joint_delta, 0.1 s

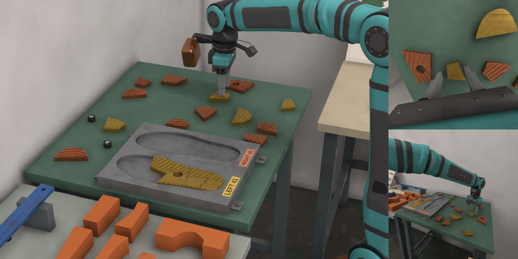R joints 23 2 104 0 73 -35, 625 -236 40, 0 0 -100, -21 98 0, 52. Camera -86 1304 930, 40 -76 -52, -89 -46 -1

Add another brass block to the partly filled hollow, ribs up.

R500501503500497500500
